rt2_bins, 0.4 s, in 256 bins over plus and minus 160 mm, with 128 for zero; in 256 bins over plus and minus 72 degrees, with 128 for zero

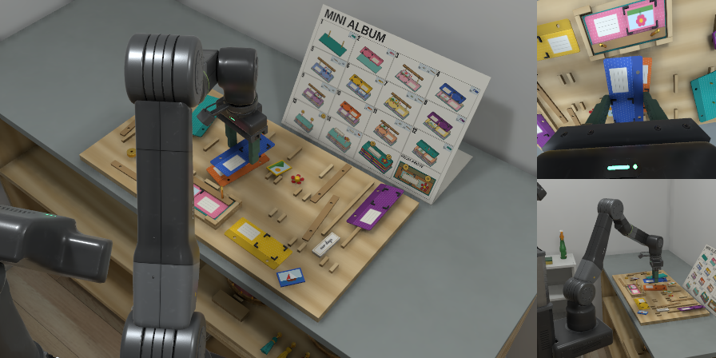R 585 79 97, 0 0 -100, 45 90 0, 59. Camera -380 -340 1145, 63 24 -74, 35 -94 0

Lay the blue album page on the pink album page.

0 86 153 128 128 128 53 137
